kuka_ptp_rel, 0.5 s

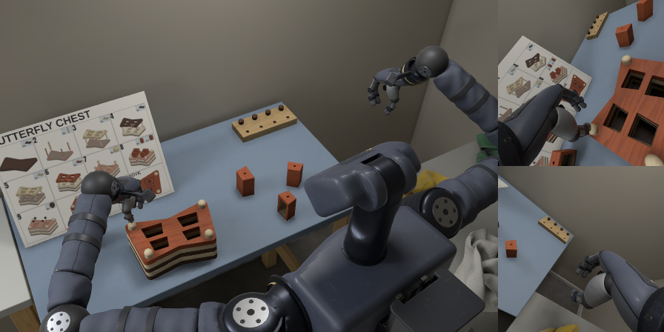R joints 125 94 -92 117 85 -88 27, 415 -452 253, 1 0 -100, 100 -9 1, 32, tips 15 23 124, 23 70 126, 6 71 125, -10 40 66, -22 39 60. L joints 81 56 -74 96 89 -62 -6, 580 222 114, 0 1 -100, -71 71 0, 31, tips 15 -25 124, 24 -70 125, 7 -70 125, -10 -40 66, -22 -39 59. Torso joints 669. Base. Camera -297 500 1147, 57 -42 -71, -58 -81 1

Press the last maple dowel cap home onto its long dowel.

R: PTP_REL {A1 0.10, A2 1.12, A3 0.10, A4 0.77, A5 0.02, A6 0.08, A7 -0.30}
L: PTP_REL {A1 2.60, A2 0.12, A3 1.94, A4 -0.50, A5 2.80, A6 -3.85, A7 -1.95}
L: GRIP(72.0)
L: SET_thumb({thumb_x 1.3, thumb_y 23.4, thumb_z -2.0})
L: SET_index({index_x -0.5, index_y -16.4, index_z 0.1})
L: SET_middle({middle_x 0.0, middle_y -16.6, middle_z 0.0})
SET_torso({t1 3.2})
